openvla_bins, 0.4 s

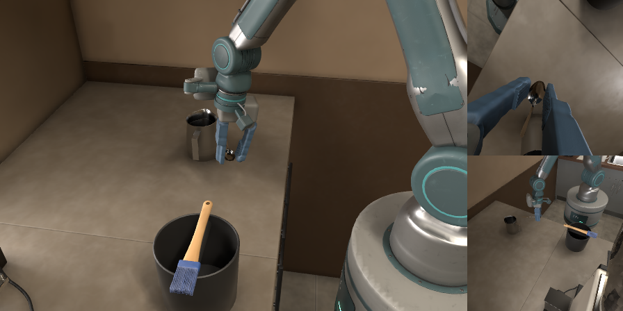R -23 2 973, -11 82 56, -98 0 -20, 27. Camera 684, 0 -81 -58

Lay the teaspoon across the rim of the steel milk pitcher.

123 83 125 126 82 96 41
